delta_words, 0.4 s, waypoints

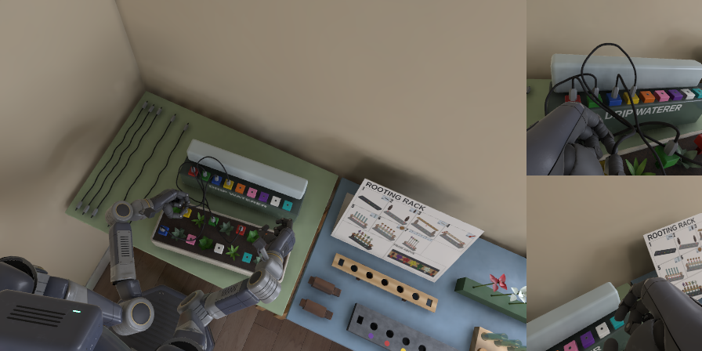R 122 1177 295, -32 67 67, 90 0 43, 12, tips 18 28 106, 17 66 107, 6 43 74, -10 40 66, -21 39 60. L -149 1329 375, 68 69 -23, -34 1 -94, 0, tips 19 -37 105, 19 -53 107, 7 -44 69, -10 -42 61, -22 -40 55. Base. Camera 1477, 8 93 36, 100 -8 0

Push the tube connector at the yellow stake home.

R left 1 open 1t500499500i500500500m500500500r500500500l500500499 L left 25 up 3 away 8 tipaway 0 open 12t498508501i498487501m500500505r500500502l500501503 B500500500
